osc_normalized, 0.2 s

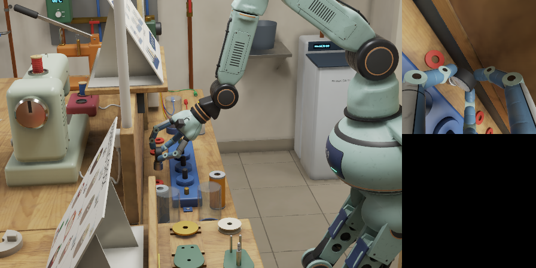R 590 11 60, 77 2 -64, 34 -86 39, 34, tips 0 -30 146, 14 9 142, -24 16 146. Base. Camera 603 1614 747, -8 -93 -37, -100 9 -2

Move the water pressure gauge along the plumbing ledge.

[-0.106, -0.081, 0.150, 0.008, 0.010, -0.018, 0.73, 0.000, 0.000, 0.000, 0.007, -0.004, -0.003, -0.006, -0.008, -0.002, 0.000, 0.000, 0.000]
